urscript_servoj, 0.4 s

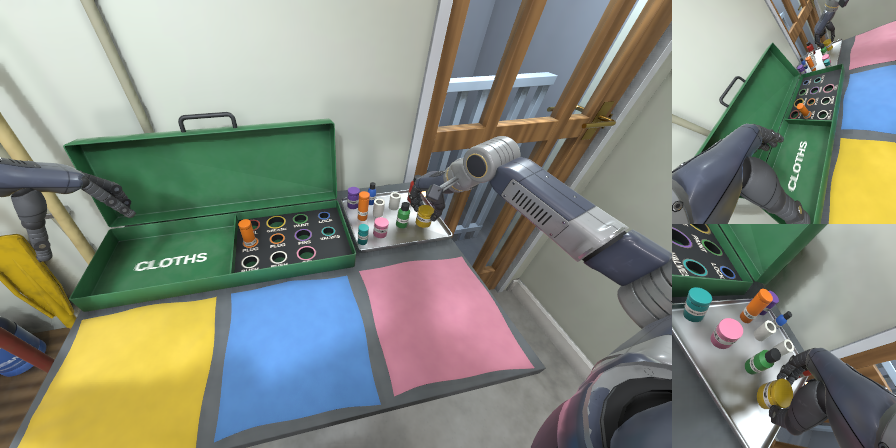R joints 61 81 -78 79 72 -63 -5, 600 -356 50, 6 -16 -99, 94 34 0, 34, tips 15 22 124, 24 72 125, 6 71 125, -10 41 58, -21 40 53. L joints 55 81 -42 83 88 -102 -21, 502 296 202, -1 0 -100, -71 71 0, 96, tips 15 12 123, 21 -106 124, 4 -106 125, -13 -107 122, -28 -104 102. Torso joints 512. Base. Head -12 42. Camera 116 -17 500, 72 -15 -67, -21 -98 0
servoj([1.0605, 1.4124, -1.3574, 1.3873, 1.2519, -1.0928, -0.0902]) # right
rq_move(166) # right
set_thumb([0.015, 0.022, 0.124]) # right
set_index([0.024, 0.072, 0.125]) # right
set_middle([0.006, 0.071, 0.125]) # right
set_ring([-0.010, 0.041, 0.058]) # right
set_little([-0.021, 0.040, 0.053]) # right
servoj([0.9629, 1.4164, -0.7273, 1.4472, 1.5307, -1.7778, -0.3625]) # left
rq_move(0) # left
set_thumb([0.015, 0.012, 0.123]) # left
set_index([0.021, -0.106, 0.124]) # left
set_middle([0.004, -0.106, 0.125]) # left
set_ring([-0.013, -0.107, 0.122]) # left
set_little([-0.028, -0.104, 0.102]) # left
set_torso([0.512])
set_base([0.000, 0.000, 0.0000])
set_head([-0.2079, 0.7350])

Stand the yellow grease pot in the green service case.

servoj([1.0393, 1.5199, -1.2941, 1.3689, 1.3348, -1.1784, -0.0901]) # right
rq_move(206) # right
set_thumb([0.016, 0.036, 0.122]) # right
set_index([0.023, 0.065, 0.124]) # right
set_middle([0.005, 0.064, 0.123]) # right
set_ring([-0.010, 0.042, 0.056]) # right
set_little([-0.021, 0.041, 0.051]) # right
set_base([0.000, 0.000, -0.0001])
set_head([-0.2089, 0.7371])
